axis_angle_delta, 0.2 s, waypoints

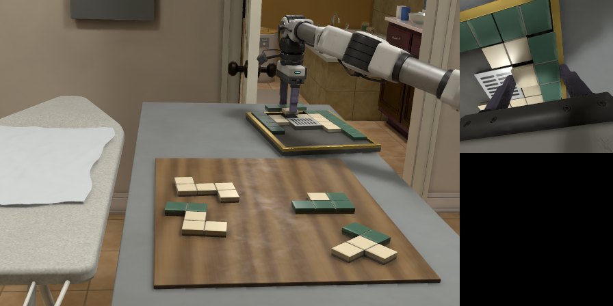R 511 -634 57, 0 0 -100, 0 -100 0, 78. Base. Camera 1121 1035 495, -24 -92 -32, -97 24 4

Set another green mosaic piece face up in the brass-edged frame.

position: 0.0 0.0 -0.6; rotation: -0.63 0.07 -0.77 0.2; gripper: 6.5
base: 0.0 0.0 0.0
